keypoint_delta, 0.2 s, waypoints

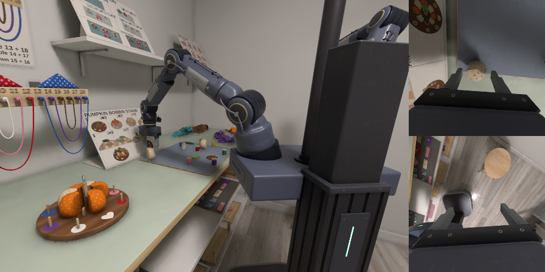R 673 6 1064, 0 100 0, 99 0 11, 110. L -282 304 968, 0 100 0, 92 0 -40, 67. Base. Camera 378, 1 23 97, 100 -3 0

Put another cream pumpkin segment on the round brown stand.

R500500500500500499500500499 L501518500 B500500500
